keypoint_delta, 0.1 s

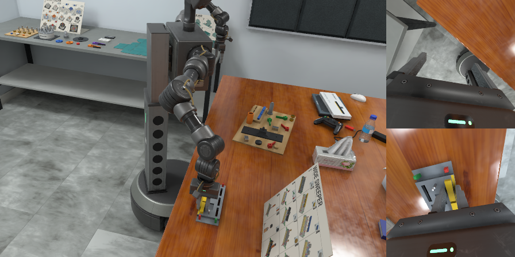R 107 945 934, 0 100 0, -98 0 21, 24. L 239 783 2244, 0 100 0, 23 0 -97, 110. Base. Camera 975, 4 53 85, 100 -7 0

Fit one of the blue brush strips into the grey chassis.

R501488500499500500499500500 L500500500 B500500500
